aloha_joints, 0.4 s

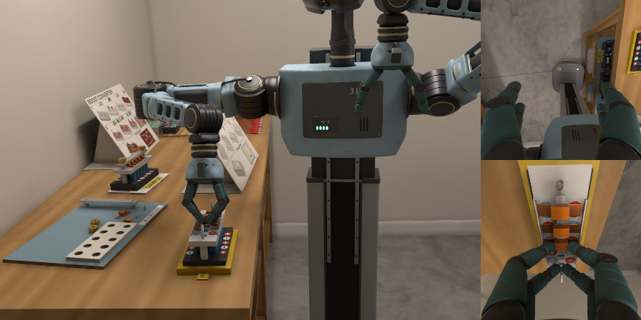R joints 61 90 -62 139 -103 76 134, 386 -293 958, 29 4 -96, -12 99 0, 15, tips 19 -15 131, 19 16 131, -19 9 128, -19 -8 128. L joints 136 40 -92 116 -46 99 -11, 308 102 1187, 0 0 -100, 0 -100 0, 112, tips 19 66 131, 19 -66 131, -19 -66 131, -19 66 131. Torso joints 687. Base. Camera 1398 17 1390, -94 -21 -28, -20 98 -5
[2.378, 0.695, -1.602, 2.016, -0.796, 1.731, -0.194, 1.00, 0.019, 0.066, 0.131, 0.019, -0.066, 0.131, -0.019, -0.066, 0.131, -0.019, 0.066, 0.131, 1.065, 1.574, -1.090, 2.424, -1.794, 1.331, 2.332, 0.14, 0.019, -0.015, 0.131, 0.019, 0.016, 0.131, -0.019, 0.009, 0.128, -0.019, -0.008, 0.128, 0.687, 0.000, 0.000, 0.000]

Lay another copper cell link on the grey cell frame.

[2.379, 0.694, -1.602, 2.015, -0.795, 1.731, -0.194, 1.00, 0.019, 0.066, 0.131, 0.019, -0.066, 0.131, -0.019, -0.066, 0.131, -0.019, 0.066, 0.131, 1.067, 1.576, -1.087, 2.426, -1.789, 1.334, 2.331, 0.20, 0.019, -0.020, 0.131, 0.019, 0.021, 0.131, -0.019, 0.012, 0.129, -0.019, -0.012, 0.129, 0.687, 0.000, 0.000, 0.000]
